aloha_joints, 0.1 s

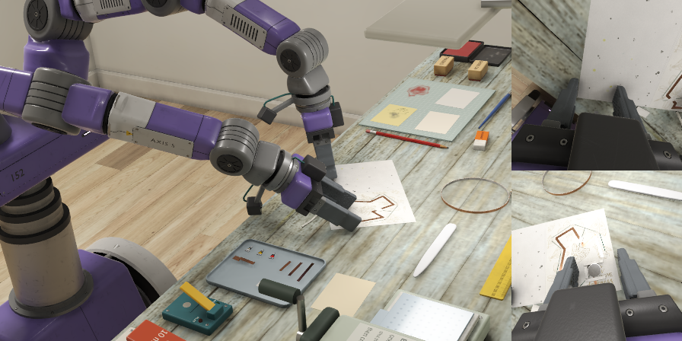R joints 1 87 30 34 -33 22 -23, 771 42 19, 64 45 -62, 55 -83 -3, 56. L joints -5 70 -12 45 -13 59 41, 660 171 15, 13 4 -99, 57 -82 4, 50. Torso joints 110. Camera 1311 -964 731, -51 71 -48, 84 54 -9
[-0.096, 1.217, -0.216, 0.778, -0.224, 1.037, 0.724, 0.53, 0.010, 1.517, 0.528, 0.588, -0.575, 0.377, -0.409, 0.60, 0.110]

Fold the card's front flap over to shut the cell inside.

[-0.091, 1.220, -0.216, 0.777, -0.225, 1.030, 0.719, 0.54, -0.002, 1.520, 0.508, 0.589, -0.576, 0.366, -0.382, 0.60, 0.110]
